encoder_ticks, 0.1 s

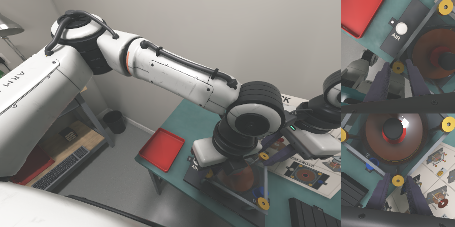R joints 96 58 -89 119 96 -94 -44, 389 -238 1001, 0 0 -100, 96 27 0, 35. L joints 106 2 -95 109 104 -81 133, 291 -59 999, 0 1 -100, 47 -88 -1, 35. Torso joints 393. Base. Head 15 45. Camera 149 21 1365, 69 18 -71, 25 -97 0
3140,2706,1038,3406,3142,981,1550,35,3258,2068,962,3284,3233,1130,3562,35,393,0,0,2048,2214,2559

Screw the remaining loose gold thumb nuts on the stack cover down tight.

3126,2708,1055,3410,3135,976,1279,0,3280,2069,946,3287,3248,1156,3858,0,393,0,0,2048,2214,2559
